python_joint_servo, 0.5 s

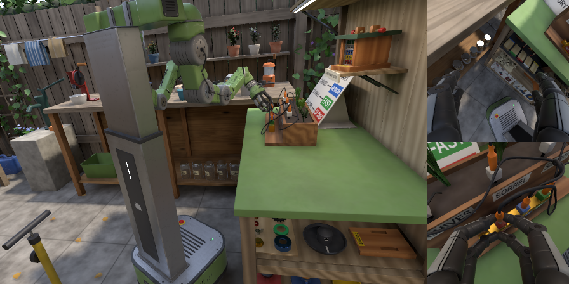R joints -10 12 49 47 12 -144 -123, 569 -280 90, -3 -68 -74, -99 9 -5, 8, tips 18 -8 146, 18 16 146, -18 5 145, -18 -5 145. L joints 21 -1 44 85 94 -144 127, 550 223 128, 37 -47 -80, -39 -86 32, 126, tips 18 74 147, 18 -74 147, -18 -74 147, -18 74 147. Torso joints 709. Base. Camera -602 -886 451, 69 61 -38, 63 -77 -9
right.servo_j([-0.173, 0.210, 0.849, 0.815, 0.204, -2.507, -2.139])
right.gripper.move(0.008)
right.move_thumb(0.018, -0.008, 0.146)
right.move_index(0.018, 0.016, 0.146)
right.move_middle(-0.018, 0.005, 0.145)
right.move_ring(-0.018, -0.005, 0.145)
left.servo_j([0.362, -0.014, 0.771, 1.484, 1.645, -2.511, 2.209])
left.gripper.move(0.126)
left.move_thumb(0.018, 0.074, 0.147)
left.move_index(0.018, -0.074, 0.147)
left.move_middle(-0.018, -0.074, 0.147)
left.move_ring(-0.018, 0.074, 0.147)
torso.move(0.709)
base.move(0.000, 0.000, 0.000)

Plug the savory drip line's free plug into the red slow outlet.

right.servo_j([-0.157, 0.209, 0.868, 0.806, 0.265, -2.519, -2.123])
right.gripper.move(0.000)
right.move_thumb(0.018, 0.006, 0.139)
right.move_index(0.018, -0.007, 0.136)
right.move_middle(-0.018, -0.014, 0.135)
right.move_ring(-0.018, 0.013, 0.135)
left.servo_j([0.362, -0.014, 0.770, 1.483, 1.644, -2.510, 2.208])
